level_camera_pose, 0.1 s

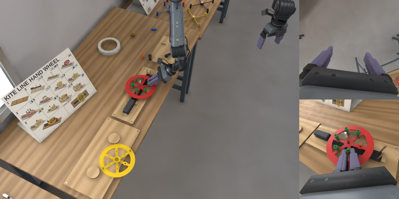R 0 1230 1017, -78 61 -12, -14 1 99, 11. L 594 980 1062, 0 100 0, 94 0 34, 94. Base. Camera 2097, 0 81 59, 100 0 0
R500808504422561488486501599011 L649745515500600500594500534094 B500500500

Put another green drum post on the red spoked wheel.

R500808504422561488486501599000
